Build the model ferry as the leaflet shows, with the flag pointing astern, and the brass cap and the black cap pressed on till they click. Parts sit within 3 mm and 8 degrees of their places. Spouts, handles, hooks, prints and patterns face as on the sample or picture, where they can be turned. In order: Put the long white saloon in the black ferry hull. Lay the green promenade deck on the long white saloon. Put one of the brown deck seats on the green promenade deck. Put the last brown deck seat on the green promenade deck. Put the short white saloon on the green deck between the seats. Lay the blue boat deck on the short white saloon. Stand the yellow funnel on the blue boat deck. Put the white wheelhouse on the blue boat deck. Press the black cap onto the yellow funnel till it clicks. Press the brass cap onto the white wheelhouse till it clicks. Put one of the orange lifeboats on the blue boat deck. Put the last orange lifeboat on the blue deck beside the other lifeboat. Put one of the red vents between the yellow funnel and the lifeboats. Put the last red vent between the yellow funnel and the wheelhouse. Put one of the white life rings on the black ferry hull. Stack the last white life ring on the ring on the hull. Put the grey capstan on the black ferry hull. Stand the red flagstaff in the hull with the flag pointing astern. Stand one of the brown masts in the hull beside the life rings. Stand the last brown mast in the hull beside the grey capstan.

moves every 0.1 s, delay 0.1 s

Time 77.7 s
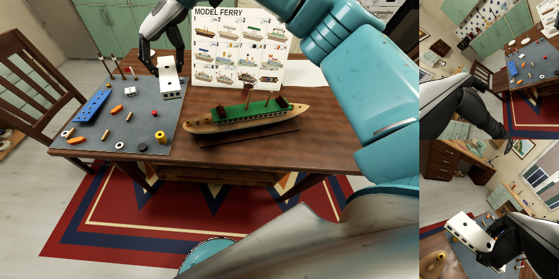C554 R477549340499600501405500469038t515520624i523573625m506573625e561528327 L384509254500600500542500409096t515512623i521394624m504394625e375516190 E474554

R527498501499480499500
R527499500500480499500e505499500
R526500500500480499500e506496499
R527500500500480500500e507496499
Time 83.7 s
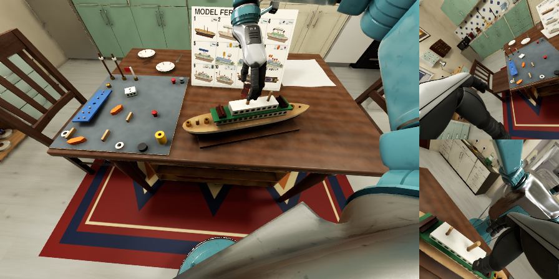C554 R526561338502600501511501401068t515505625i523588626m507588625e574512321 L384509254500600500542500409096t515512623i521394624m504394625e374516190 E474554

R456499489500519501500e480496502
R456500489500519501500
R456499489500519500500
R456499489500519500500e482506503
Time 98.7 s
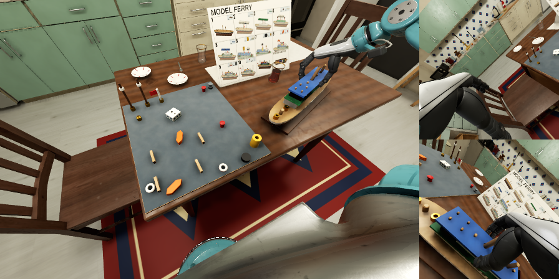C554 R593576370500600500432500573052t516511625i524578625m507577625e624538285 L384509254500600500542500409096t515512623i521394624m504394625e375516190 E474554

hold
Rt501518498i499491499m500491498
Rt500501500i500500501m500499500
Rt500499500i500501500m500501500
Rt500499500i500502500m500502500
Rt500499500m500502500
Rt500498500i500503500m500503500
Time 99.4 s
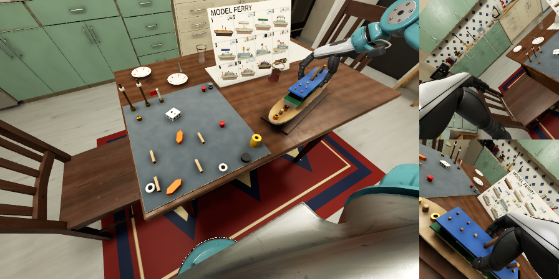C554 R593576370500600500432500573057t516508625i524580626m507580625e624538285 L384509254500600500542500409096t515512623i521394624m504394625e375516190 E474554

Rt500496500i500506500m500506500
Rt499498500
Rt499500500
Rt499502500
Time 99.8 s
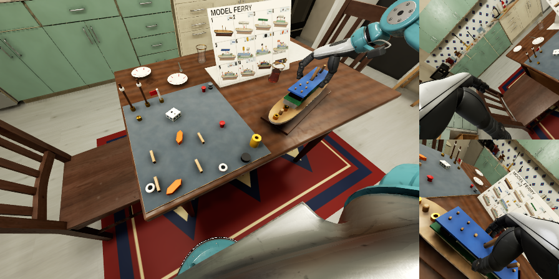C554 R593576370500600500432500573065t515506625i524586626m507585625e624538285 L384509254500600500542500409096t515512623i521394624m504394625e375516190 E474554

R500493500
R500479500
R499464499
R496455496500499500500
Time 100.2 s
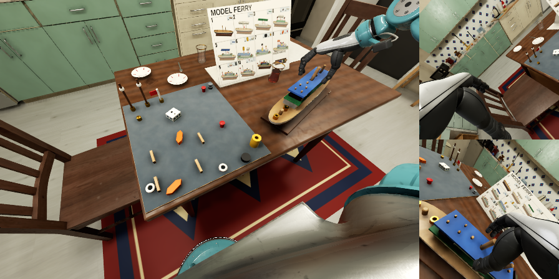C554 R593568370500600500432500573064t515507625i524586626m507586625e623537286 L384509254500600500542500409096t515512623i521394624m504394625e375516190 E474554

R487465488500495500500t500505500i500495500m499494500
R475490476500488500500t500510500i500490500m499490500
R467511467499483500500t500501500i500498500m500497500
R464518465500481500500t501508499i499497499m500496499
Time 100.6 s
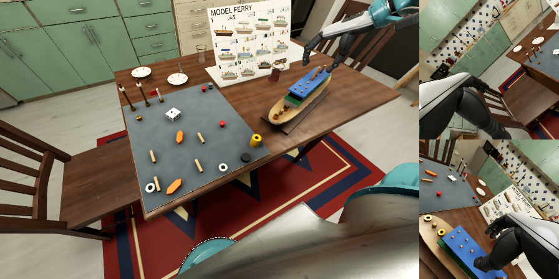C554 R584562361500600500422500563051t515513625i524579626m506579625e624537285 L384509254500600500542500409096t515512623i521394624m504394625e375516190 E474554

R463519464500480500500t500501500i500497500m500498500e503513490
R463520464499480500500t500504500i500495500m500496500e502512493
R463519464499480501500t500502500i500499500m500499500
R463519464499481501500t501516497i499493499m500493498
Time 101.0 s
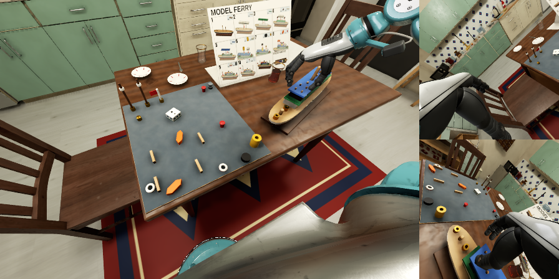C554 R568570347500600500408500538045t515516625i524577625m506576625e625542281 L384509254500600500542500409096t515512623i521394624m504394625e375516190 E474554

R463520464500481501500t500501500i500499500m500499500
R463520465500481500500t500505500i500496500m500497500
R463519465499481500500t499494501i500502500m500502501
R463518465499481500500i500501500
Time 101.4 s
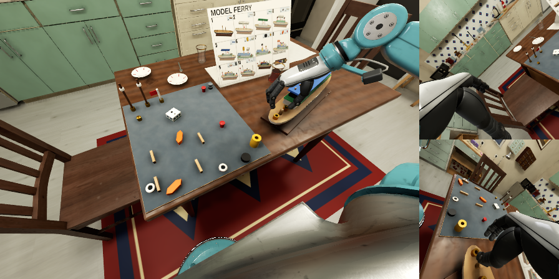C554 R553578332501600500401501512037t515522624i524573625m506574625e625541282 L384509254500600500542500409096t515512623i521394624m504394625e374516190 E474554

R466519467500482501500
R471520472500484501500
R480522480499489501500
R489522490
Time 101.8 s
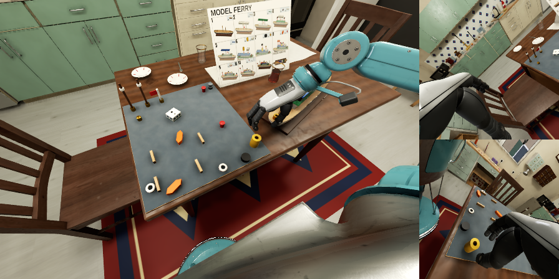C554 R541586321501600500401500490041t515519624i524575625m506575625e623538287 L384509254500600500542500409096t515512623i521394624m504394625e375516190 E474554

R496517496
R500508499
hold
hold
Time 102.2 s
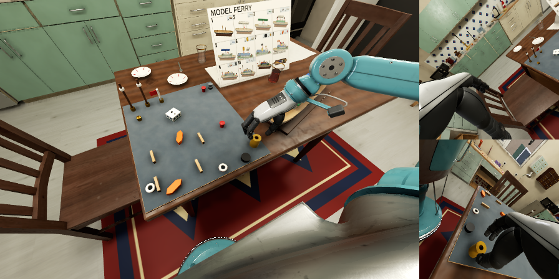C554 R540591319500600499401500489041t515519624i524575625m506575625e623538287 L384509254500600500542500409096t515512623i521394624m504394625e375516190 E474554

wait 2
R500506501
R499512501
R499515500
R500513500t500503500i500498500m500498500
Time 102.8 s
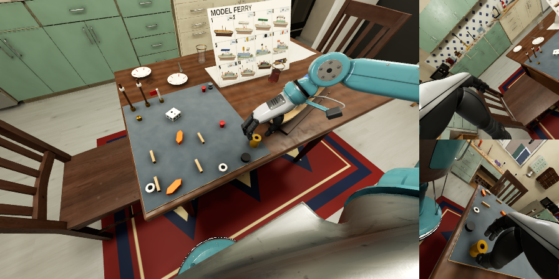C554 R540593320500600499401500489041t515519624i524575625m506575625e623538287 L384509254500600500542500409096t515512623i521394624m504394625e375516190 E474554

R501511500t500505500i500496500m500496500
R500510500t500505500i500496500m500496500
R500506500t500505500i500496500m500496500
Rt500504500i500496500m500496500
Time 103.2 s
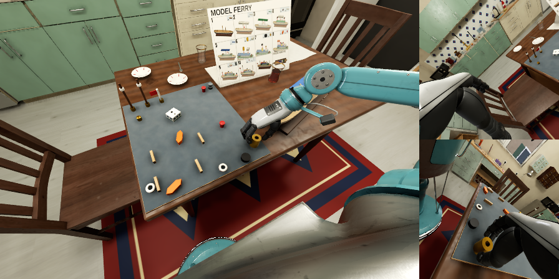C554 R540598320500600499401500489034t515522624i524572625m506572625e622538288 L384509254500600500542500409096t515512623i521394624m504394625e375516190 E474554

R500500500t500504500i500496500m500496500
Rt500504500i500496500m500496500
Rt500504500i500496500m500496500
Rt500499500i500495500m500498500
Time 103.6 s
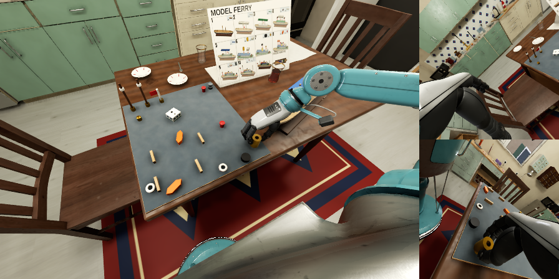C554 R540598320500600499401500489025t515527624i524567625m506567625e622538288 L384509254500600500542500409096t515512623i521394624m504394625e375516190 E474554

Rt500503499i500499499
Rt501508498i500498499m500498499
Rt501514497i499497499m500496498
Rt501512497
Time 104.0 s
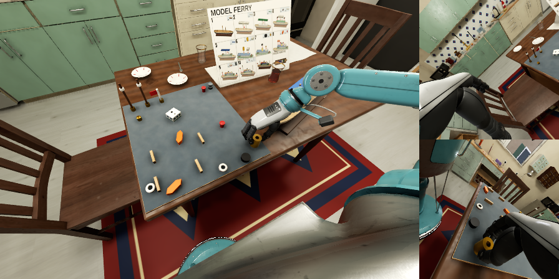C554 R540598320500600499401500489024t515527624i524566625m506566625e622538288 L384509254500600500542500409096t515512623i521394624m504394625e375516190 E474554

Ri499494499m500494498
R502493501
R504480504501502500500
R509466509501505500500
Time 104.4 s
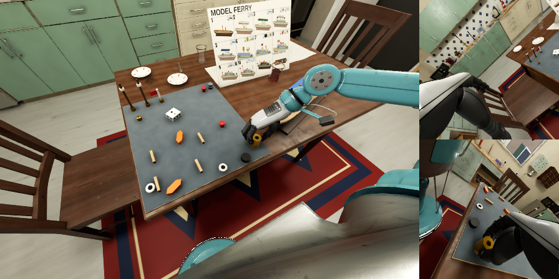C554 R540598320500600499401500489022t516529624i524566625m506566625e622538288 L384509254500600500542500409096t515512623i521394624m504394625e375516190 E474554

R514457514500508500500
R517453516499509500500
R518452517500510500500
R519452518500510499500
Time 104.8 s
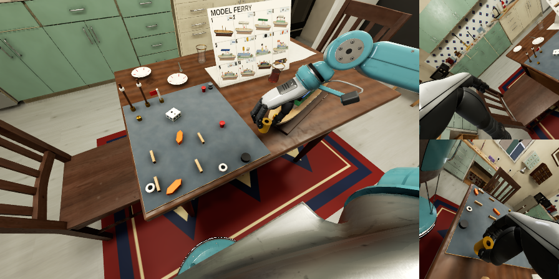C554 R545581325500600500400500499022t516528624i524566625m506566625e624539284 L384509254500600500542500409096t515512623i521394624m504394625e375516190 E474554

R519453518500510499500
R522456521500510500500
R527462525500510500500
R532472530500509500500
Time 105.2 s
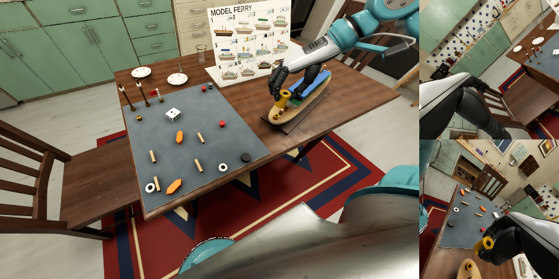C554 R555560334500600500401500515022t516528624i524566625m506566625e624536285 L384509254500600500542500409096t515512623i521394624m504394625e375516190 E474554

R536483534500509499500
R538492537500510499500
R539497537500510499500
R540500537500510500500
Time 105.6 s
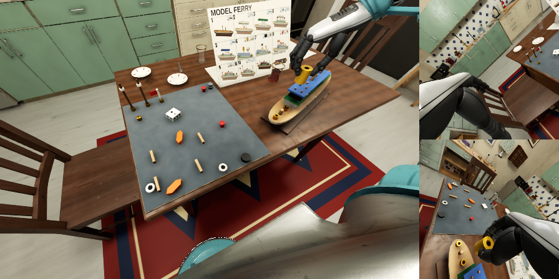C554 R570553348500600499404500529022t516528624i524566625m506566625e623534287 L384509254500600500542500409096t515512623i521394624m504394625e375516190 E474554

R540501538501510499500
R538501536501509499500
R533501532501508499500
R527503526501507499500
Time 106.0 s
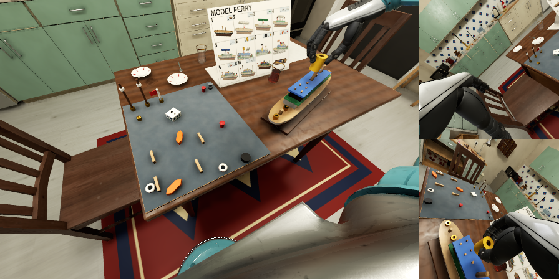C554 R586553362499600499409500541022t516528624i524566625m506566625e620531292 L384509254500600500542500409096t515512623i521394624m504394625e375516190 E474554

R520505519500505499500
R512505512500503499500
R505503505
hold
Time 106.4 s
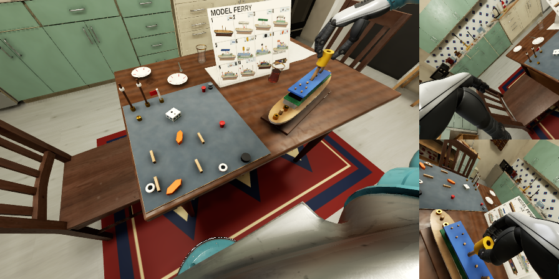C554 R594554369500600499412500547022t516528624i524566625m506566625e618529295 L384509254500600500542500409096t515512623i521394624m504394625e375516190 E474554

hold
hold
hold
R500502500500500501500
R501503500499500503500
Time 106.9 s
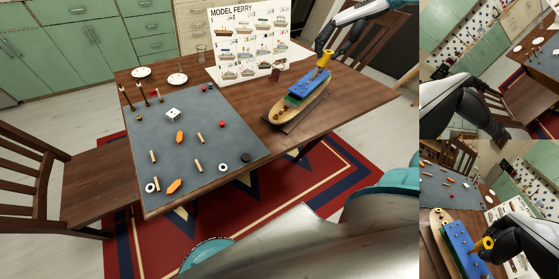C554 R594555369500600500412500547022t516528624i524566625m506566625e618530295 L384509254500600500542500409096t515512623i521394624m504394625e375516190 E474554

R501505500
R500505501
R500505500
R500507500
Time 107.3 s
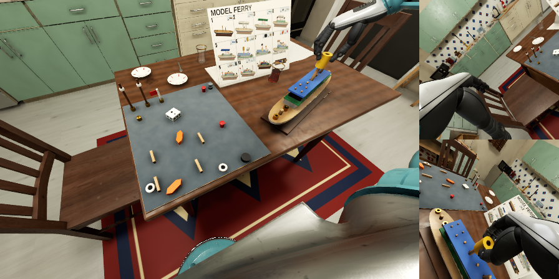C554 R594556369498600499412498547022t516528624i524566625m506566625e618530295 L384509254500600500542500409096t515512623i521394624m504394625e375516190 E474554

R500513500
R500519500
R501522500
R500521500
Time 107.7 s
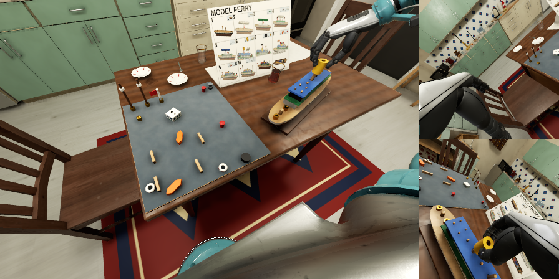C554 R594564369498600499412499547022t516529624i524566625m506566625e619532293 L384509254500600500542500409096t515512623i521394624m504394625e375516190 E474554

R500516500
R500512500
hold
hold
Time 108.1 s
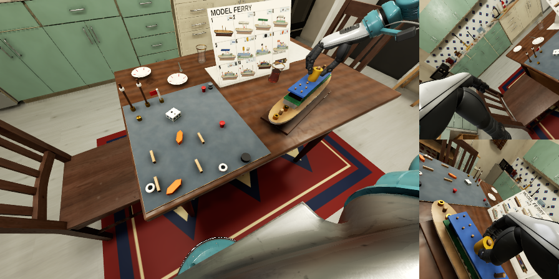C554 R594569369498600499412498547022t516528624i524566625m506566625e620533292 L384509254500600500542500409096t515512623i521394624m504394625e375516190 E474554

hold
Rt500508499i499496499m500496499
Rt500503500i500499500m500499500
Rt500499500i500501500m500501500
Ri500501500m500501500
Rt500498500i500502500m500502500
Rt500498500i500503500m500503500
Rt500497500i500503500m500503500
Ri500503500
hold
Rt500499500
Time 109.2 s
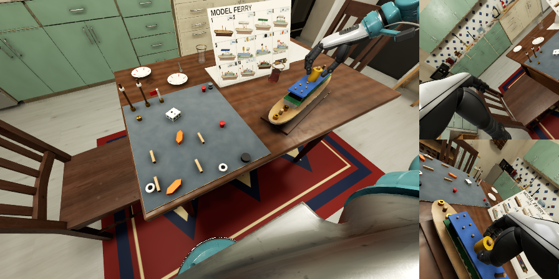C554 R594569369498600499412499547032t515524624i524571626m506570625e620533292 L384509254500600500542500409096t515512623i521394624m504394625e375516190 E474554

R500498500
R500484500
R497471498500501501500t500497500i500502500m500503500
R484472491500506500500t500492500i500507500m500508500
R469483483500512500500t500489500i500510500m500511500
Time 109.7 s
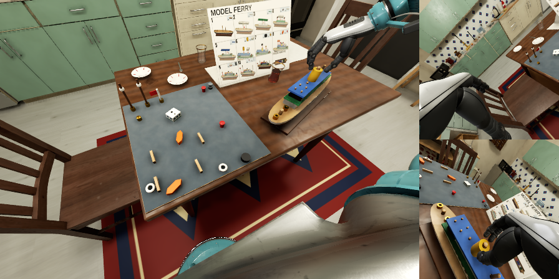C554 R593563369497600499412498547033t515523624i524571626m506571625e619532293 L384509254500600500542500409096t515512623i521394624m504394625e375516190 E474554

R459498477500517500500
R454509475500519500500
R451514475499520500500
R450515476499521500500
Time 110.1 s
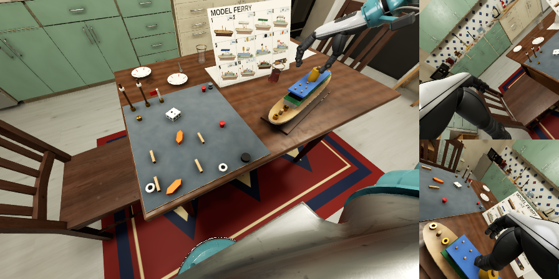C554 R578560361498600500424499565053t515513624i524581626m506581625e624535285 L384509254500600500542500409096t515512623i521394624m504394625e374516190 E474554

R450515478500521501500
R449515480500520501500
R448515483499520501500
R447516486499521500500
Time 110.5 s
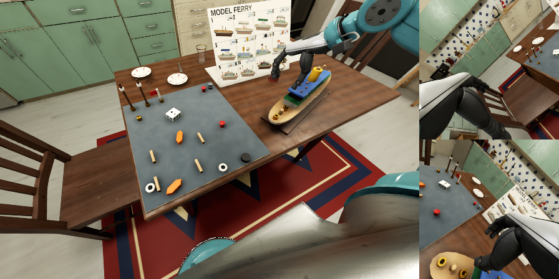C554 R555567351498600500449499586054t515512624i524581626m506582625e622534288 L384509254500600500542500409096t515512623i521394624m504394625e374516190 E474554

R447516489500521500500e472485542
R447515491500521500500e461481547
R447514492500521501500e452481548
R446516493500522501500e443485548
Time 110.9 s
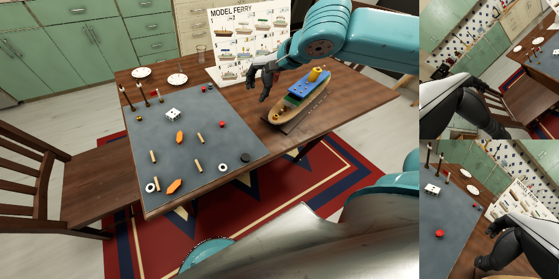C554 R535573348499600500473500596054t515512624i524581626m506582625e612530301 L384509254500600500542500409096t515512623i521394624m504394625e374516190 E474554

R446516495500521500500e434487544
R446515496500521500500
R446515498500521500500
R446516501500521500500
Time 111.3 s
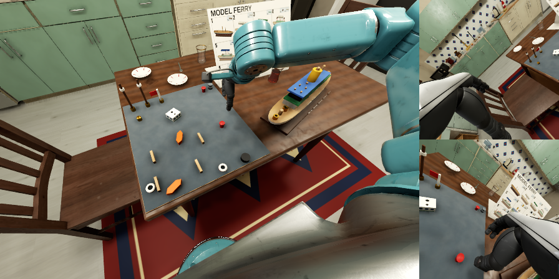C554 R510581346499600500507500600054t515512624i524581626m506582625e578525323 L384509254500600500542500409096t515512623i521394624m504394625e374516190 E474554

R446515505500521500500e424504513
R446515508500520500500
R446514511500520500500
R447514512500520500500
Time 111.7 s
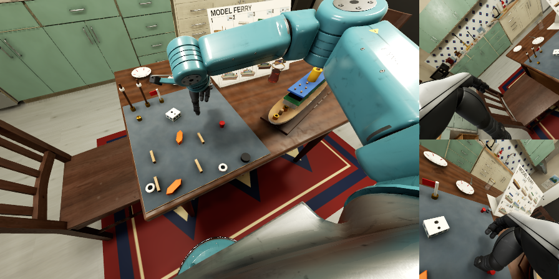C554 R488587348500600500536500593054t515512624i524581626m506582625e548528326 L384509254500600500542500409096t515512623i521394624m504394625e375516190 E474554

R451513513500519500500
R458513511500516500500
R470513508501511501500
R481513505501507501500
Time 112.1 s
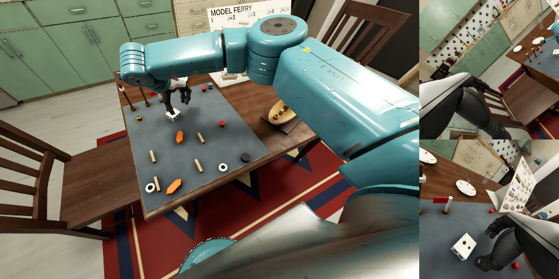C554 R471592353501600499557501582054t515512624i524581626m506582625e528533321 L384509254500600500542500409096t515512623i521394624m504394625e375516190 E474554

R491509504
hold
hold
hold
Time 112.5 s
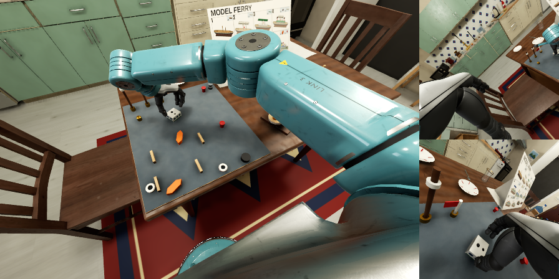C554 R466595354500600499562500578054t515512624i524581626m506582625e520536318 L384509254500600500542500409096t515512623i521394624m504394625e375516190 E474554

hold
R500506500
R500511500
R500513500
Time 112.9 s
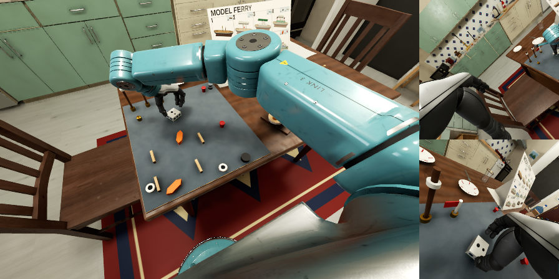C554 R466596354500600500562500578054t515512624i524581626m506582625e520537318 L384509254500600500542500409096t515512623i521394624m504394625e375516190 E474554

R500511501t500504500i500497500m500497500
R500510500t500506500i500495500m500495500e497502499
R500509500t500506500i500495500m500495500
R499505500t500505500i500495500m500495500
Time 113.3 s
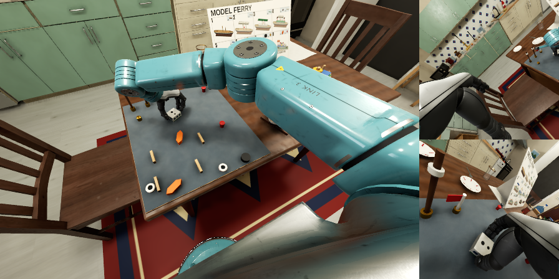C554 R466601354500600500562500578047t515516624i524578626m506578625e520539318 L384509254500600500542500409096t515512623i521394624m504394625e374516190 E474554

Rt500504500i500494500m500495500
Rt500504500i500494500m500495500
Rt500501500i500499500m500499500
Rt501508499i499497499m500497499
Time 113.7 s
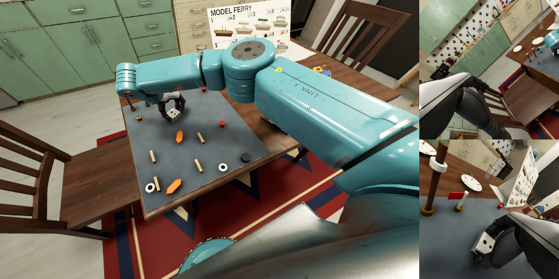C554 R466602354500600500562500578041t515518625i524573626m506574626e519539318 L384509254500600500542500409096t515512623i521394624m504394625e375516190 E474554

Rt501516497i499494498m500494498
Rt502521495i499490498m500491497
hold
Rt501520495i499489498m499490497
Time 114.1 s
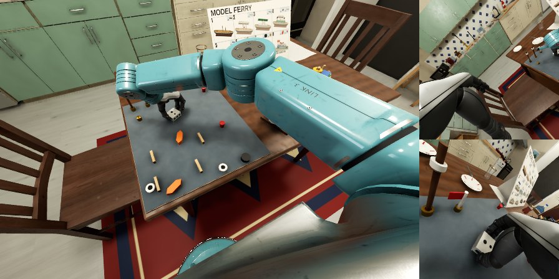C554 R466602354500600500562500578039t515520624i524574625m507574625e519539318 L384509254500600500542500409096t515512623i521394624m504394625e375516190 E474554

hold
hold
R509491504500498500500
R519483510500495500500
R532480517500491500500
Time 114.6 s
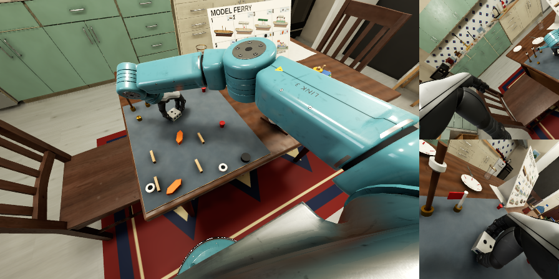C554 R468600355500600500561500580039t515520624i524574625m506574625e525537320 L384509254500600500542500409096t515512623i521394624m504394625e375516190 E474554

R542482522500487500500
R548484525500485500500e559484517
R548484525500485500500e559483511
R548483524500485500500e559485505
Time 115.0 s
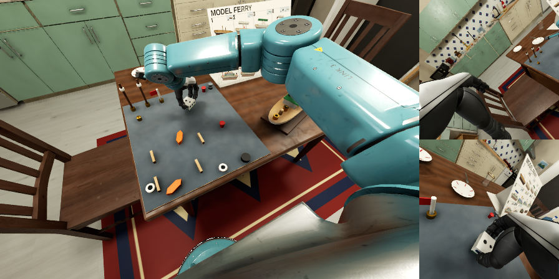C554 R485593364500600500545500589039t515520624i524574625m506574625e548530326 L384509254500600500542500409096t515512623i521394624m504394625e374516190 E474554

R549483523500485500500e560488500
R551484521500485500500
R551484519500486499500
R551483517500486499500
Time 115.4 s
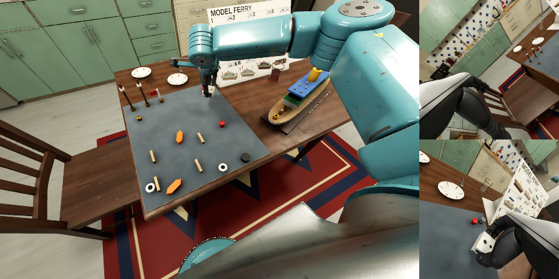C554 R506586373500600500525500597039t515520624i524574625m506574625e572527325 L384509254500600500542500409096t515512623i521394624m504394625e374516190 E474554

R551483515499485500500
R552483514499485500500e551498480
R553483512500485500500e548498477
R553483511500485500500e544500475
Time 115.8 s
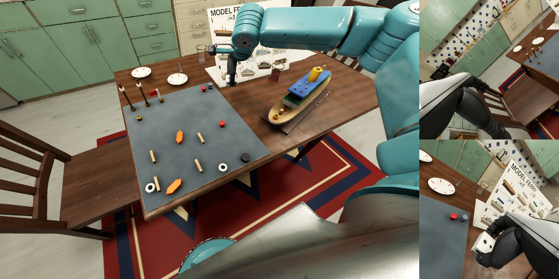C554 R525580378500600500506500600039t515520624i524574625m506574625e588526319 L384509254500600500542500409096t515512623i521394624m504394625e374516190 E474554

R553483511500485500500
R553482511500486500500
R553484509500486500500
R553484508500485499500
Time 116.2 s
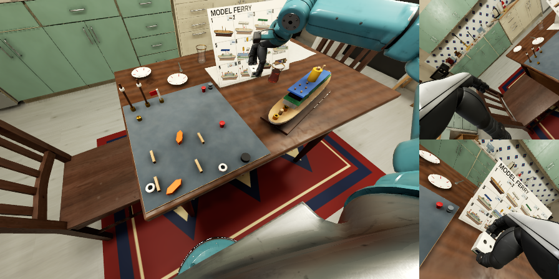C554 R550572383500600500483500599039t515520624i524574625m506574625e607528306 L384509254500600500542500409096t515512623i521394624m504394625e374516190 E474554

R554483506500484499500
R554483503500485500500
R554483501500485500500
R554484499500485499500
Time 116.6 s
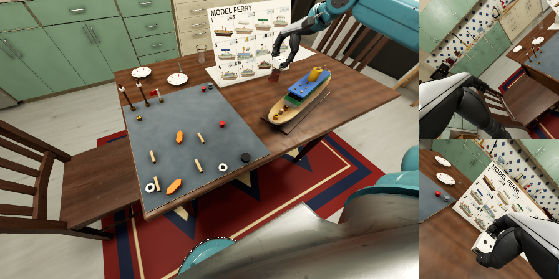C554 R572565385499600500462500593039t515520624i524574625m506574625e615530299 L384509254500600500542500409096t515512623i521394624m504394625e374516190 E474554

R554484497501485499500
R554484496501485499500
R553485495500485499500
R546494496500487499500
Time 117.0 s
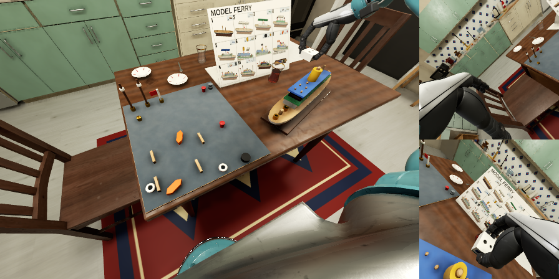C554 R595558383500600501443499582039t515520624i524574625m506574625e616530297 L384509254500600500542500409096t515512623i521394624m504394625e374516190 E474554

R537504497500490499500
R523514498
R510519499
R502514500
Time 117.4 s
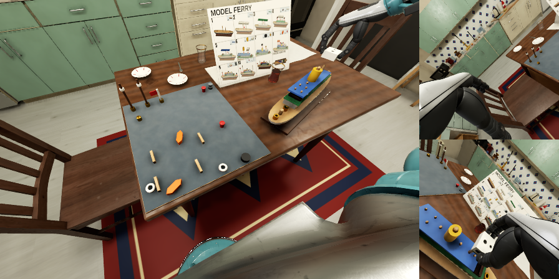C554 R607559382500600501434499575039t515520624i524574625m506574625e615530298 L384509254500600500542500409096t515512623i521394624m504394625e374516190 E474554

R500506500
R499500500500499500500
R500500500
hold
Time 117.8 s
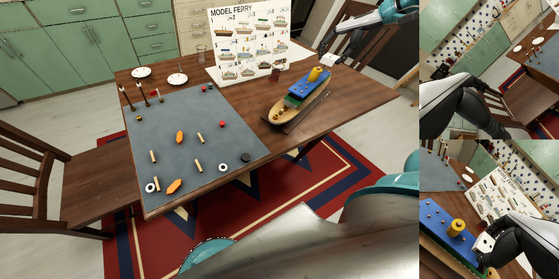C554 R608563382500600500434500575039t515520624i524574625m506574625e616531297 L384509254500600500542500409096t515512623i521394624m504394625e375516190 E474554

hold
hold
R500501501
R500503502500501501500
R500505501
